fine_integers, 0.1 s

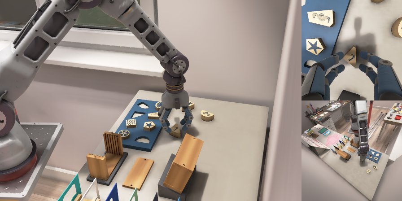R 800 255 43, 0 0 -100, 98 20 0, 38, tips 19 -26 147, 18 27 147, -18 27 147, -18 -27 146. Base. Camera 847 -755 785, -11 84 -53, 99 9 -6
80001,25462,4317,-19805,-24375,-65,3766,1867,-2645,14676,1842,2721,14674,-1842,2653,14706,-1842,-2677,14628,0,0,0

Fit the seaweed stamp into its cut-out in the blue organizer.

79973,25812,3517,-19963,-24356,-38,3306,1867,-2445,14576,1842,2421,14574,-1842,2253,14606,-1842,-2477,14628,-1,1,1
